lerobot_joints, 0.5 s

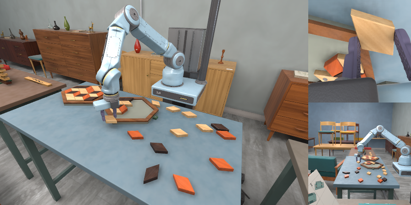R joints 30 51 34 95 -52 53 -52, 607 -76 66, 1 0 -100, 87 -50 1, 41. Torso joints 538. Base. Camera 1046 362 469, -78 -40 -49, -47 88 2
{"j1.pos": 29.6, "j2.pos": 50.7, "j3.pos": 34.1, "j4.pos": 95.3, "j5.pos": -51.8, "j6.pos": 53.2, "j7.pos": -52.4, "grip.pos": 57, "t1.pos": 537.9, "forward.pos": 0.0, "left.pos": 0.0, "turn_left.pos": 0.0}

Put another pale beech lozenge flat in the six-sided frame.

{"j1.pos": 33.8, "j2.pos": 45.0, "j3.pos": 32.8, "j4.pos": 110.8, "j5.pos": -51.6, "j6.pos": 42.1, "j7.pos": -45.5, "grip.pos": 44, "t1.pos": 537.9, "forward.pos": 0.0, "left.pos": 0.0, "turn_left.pos": 0.0}
